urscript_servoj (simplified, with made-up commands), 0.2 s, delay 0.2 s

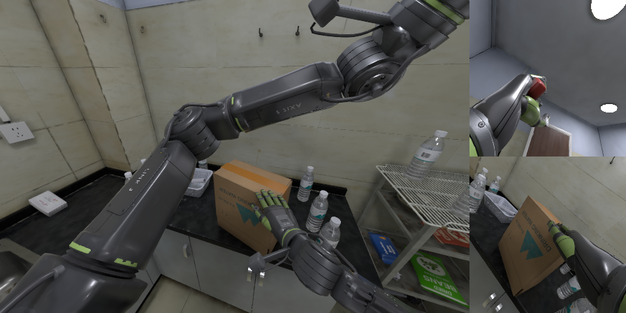R joints 58 16 -72 119 13 -71 54, 443 114 1038, 37 29 -88, 70 54 47, 30, tips 55 104 74, 27 144 97, 5 154 102, -17 145 98, -40 123 85. L joints 113 11 -75 81 -104 -45 -80, 309 -109 1629, -74 -57 35, -49 11 -86, 10, tips -3 -23 121, 22 -57 73, 12 -38 64, -8 -35 63, -20 -33 62. Torso joints 467. Base. Head 29 28. Camera 103 43 1464, 77 42 -47, 48 -88 0
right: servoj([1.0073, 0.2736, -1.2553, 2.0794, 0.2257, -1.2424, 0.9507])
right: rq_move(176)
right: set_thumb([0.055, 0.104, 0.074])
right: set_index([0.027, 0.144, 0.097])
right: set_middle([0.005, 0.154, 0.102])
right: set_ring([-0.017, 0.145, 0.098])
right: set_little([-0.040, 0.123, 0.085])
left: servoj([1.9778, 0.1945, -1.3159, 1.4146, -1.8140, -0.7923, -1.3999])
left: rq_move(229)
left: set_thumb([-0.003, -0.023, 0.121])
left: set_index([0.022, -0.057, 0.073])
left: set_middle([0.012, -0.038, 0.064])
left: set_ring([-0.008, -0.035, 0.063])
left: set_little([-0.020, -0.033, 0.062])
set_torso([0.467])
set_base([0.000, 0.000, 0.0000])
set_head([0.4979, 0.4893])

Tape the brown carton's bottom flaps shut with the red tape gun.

right: servoj([1.0131, 0.2677, -1.2557, 2.0589, 0.2722, -1.2572, 0.9439])
right: rq_move(217)
right: set_index([0.027, 0.143, 0.097])
right: set_middle([0.004, 0.140, 0.114])
right: set_ring([-0.017, 0.138, 0.104])
left: servoj([1.9044, 0.1846, -1.2510, 1.4433, -1.6312, -0.7660, -1.2451])
left: rq_move(234)
left: set_thumb([-0.004, -0.025, 0.121])
left: set_index([0.022, -0.058, 0.072])
left: set_middle([0.012, -0.040, 0.058])
left: set_ring([-0.008, -0.036, 0.057])
left: set_little([-0.020, -0.034, 0.058])
set_torso([0.466])
set_base([0.000, 0.000, 0.0001])
set_head([0.4965, 0.4894])
